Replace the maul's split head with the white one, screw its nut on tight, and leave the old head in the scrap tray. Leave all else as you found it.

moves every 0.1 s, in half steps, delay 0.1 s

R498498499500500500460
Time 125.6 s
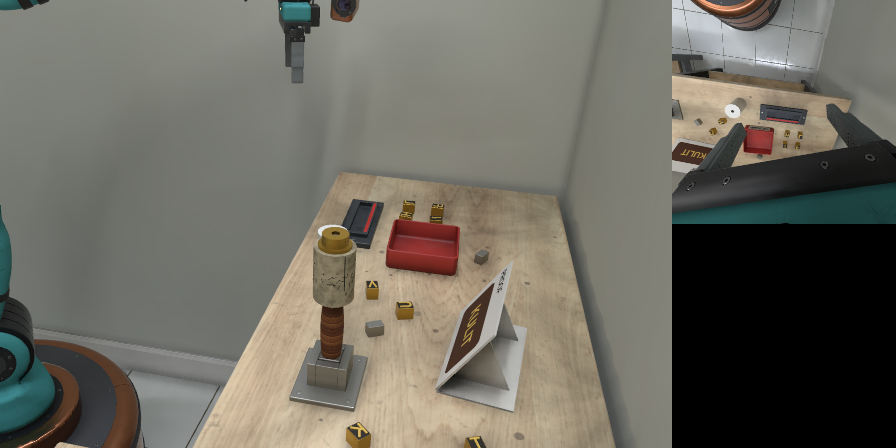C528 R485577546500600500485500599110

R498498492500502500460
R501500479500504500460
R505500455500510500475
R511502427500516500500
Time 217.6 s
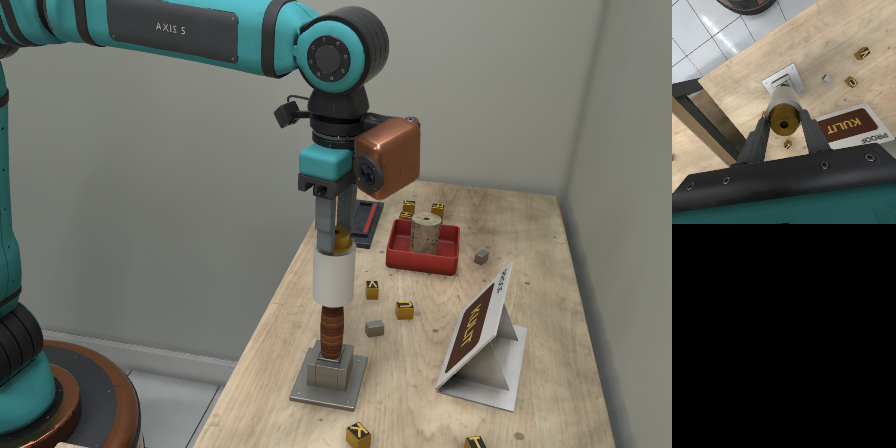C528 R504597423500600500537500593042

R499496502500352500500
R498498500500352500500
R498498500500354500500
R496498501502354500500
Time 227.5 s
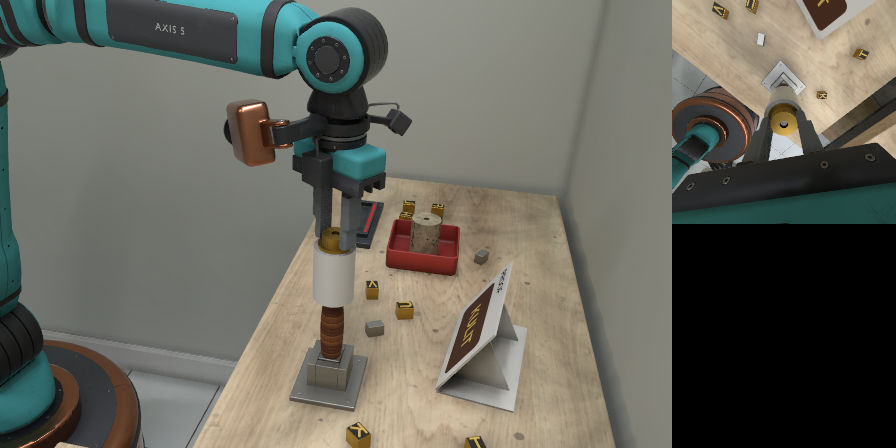C528 R504598423500600500566500425033

R496498501502576500500
R496498501500574500500
R496496501500574498500
R499496502500572500500
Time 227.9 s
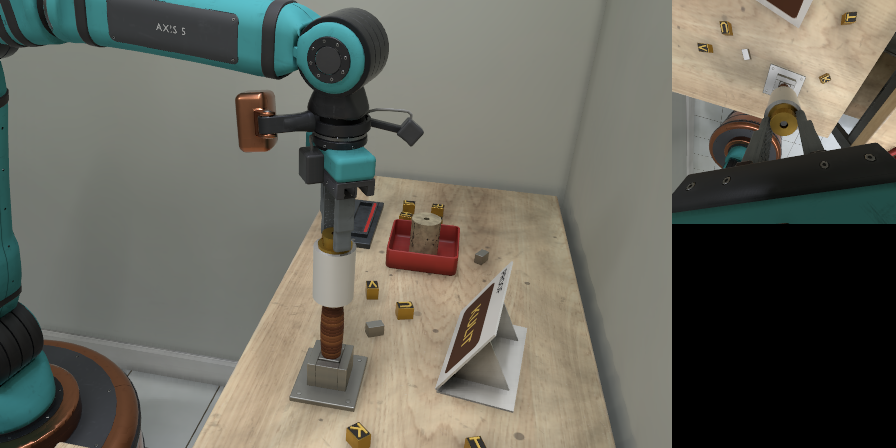C528 R504598423500600500530500405033

R499496502500572500500
R498498500500562500500
R496498501500542498500
hold
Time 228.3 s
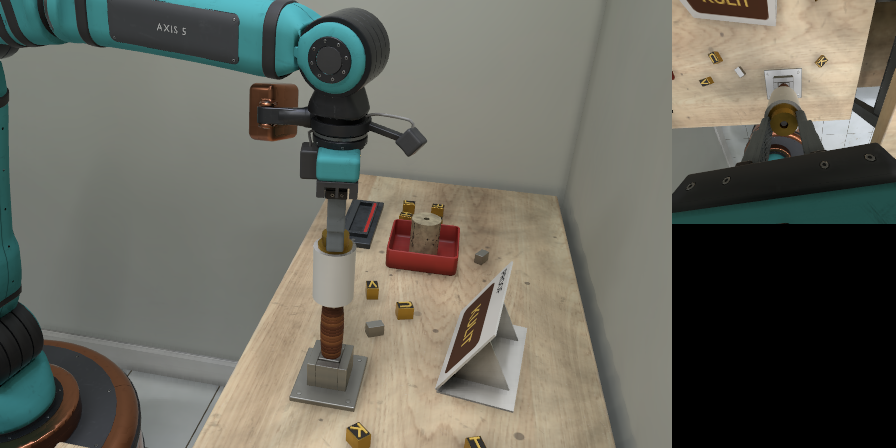C528 R504598424499600500492500400034

hold
hold
hold
R499498502500502500540
R499498502500502500540
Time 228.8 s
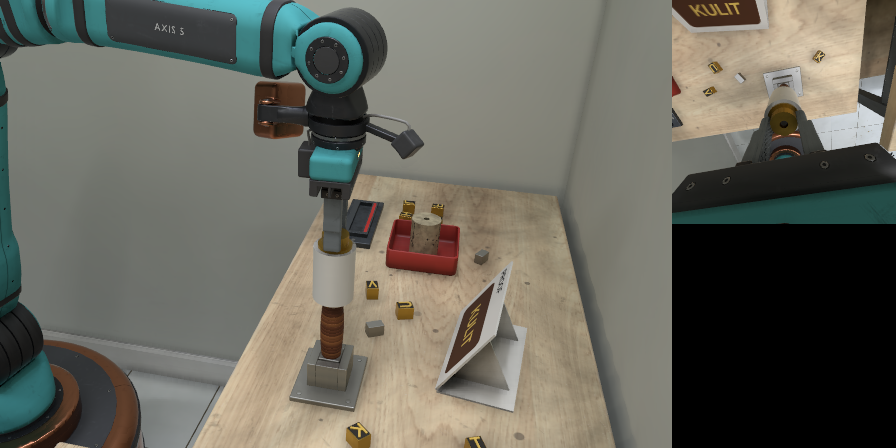C528 R504598424500600500483500401033

R499498502500500500540
R498496500500500500540
R498496500500500500533
hold
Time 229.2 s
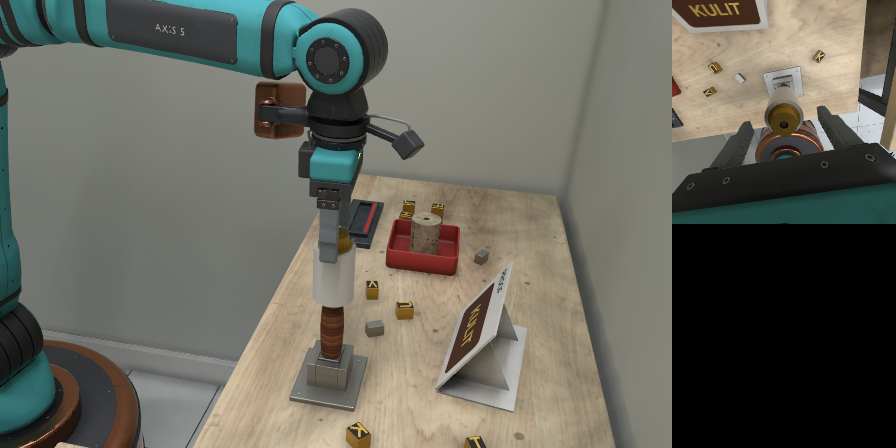C528 R504598424500600500483500401098

R499496502
R497484503
R497470503
R495442503
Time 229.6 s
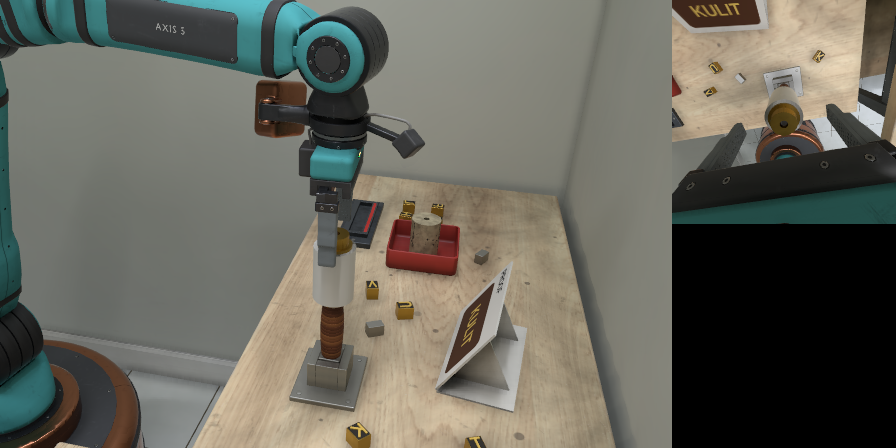C528 R504597424500600500483500402110

R493416504
R480402509
R465402515
R442414523
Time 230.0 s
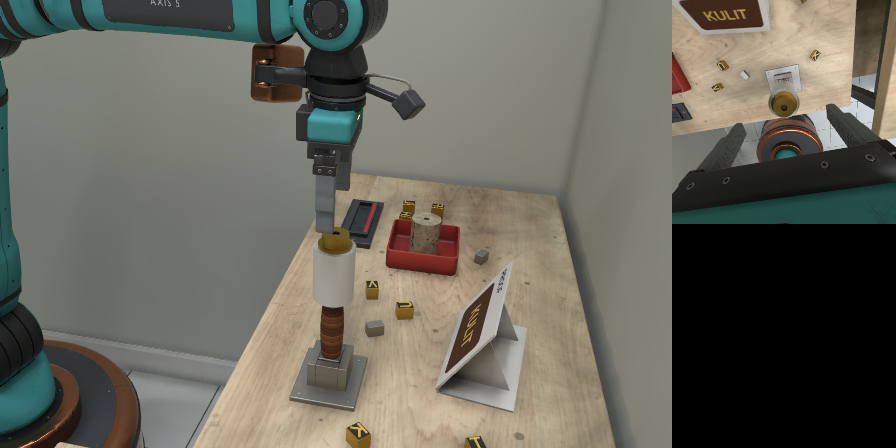C528 R503585424500600500483500402110

R429430528
R433450527
R448468521
R470484512
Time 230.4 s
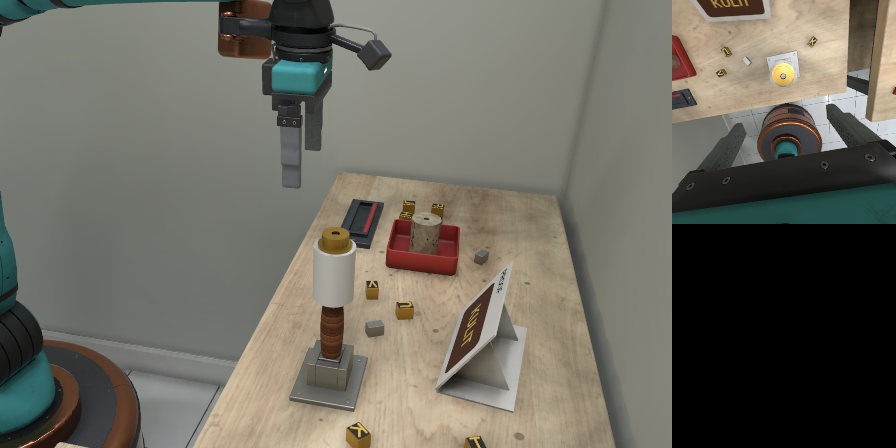C528 R493574428500600500483500402110

R485492506
hold
hold
hold
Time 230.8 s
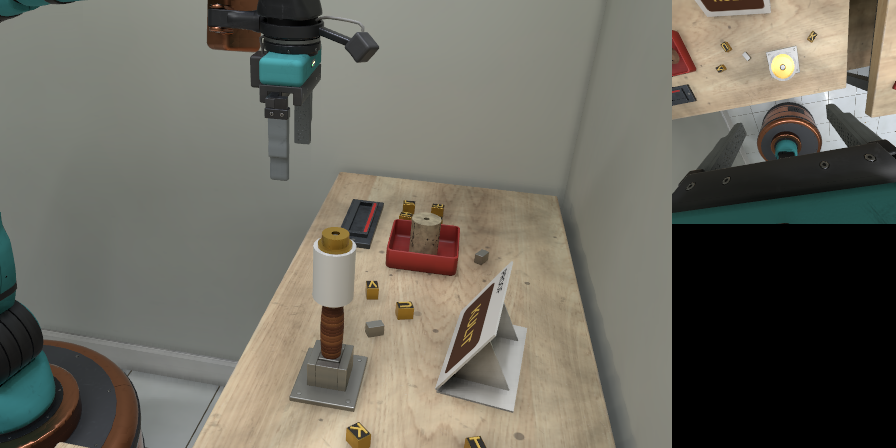C528 R490573429500600500483500402110

hold
hold
hold
hold
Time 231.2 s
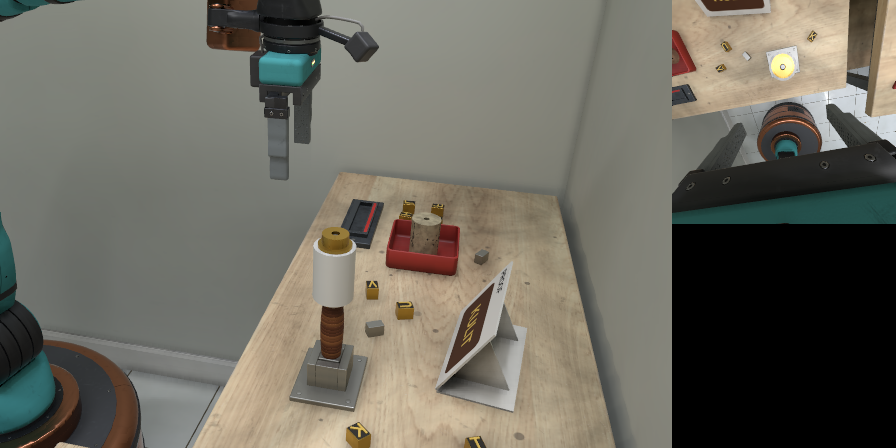C528 R490573429500600500483500402110

hold
hold
hold
hold
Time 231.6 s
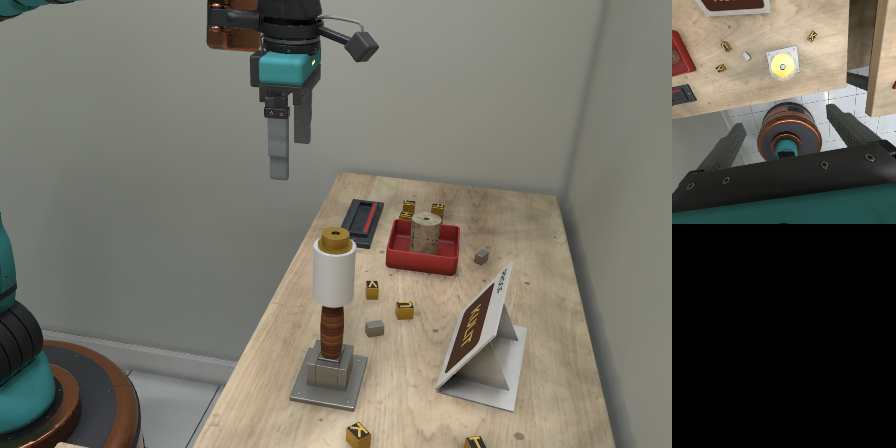C528 R490573429500600500483500402110

done
